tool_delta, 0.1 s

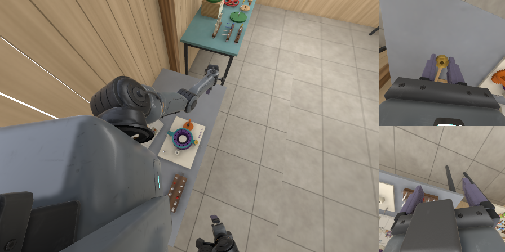R 126 735 -234, 0 100 0, 17 0 -98, 94. L 151 831 639, 0 100 1, -25 1 -97, 28. Base. Head 80 68. Camera 955, 0 93 37, 100 0 0

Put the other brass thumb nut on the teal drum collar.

R500500500 L500500500500500500472 B498498501 E500500
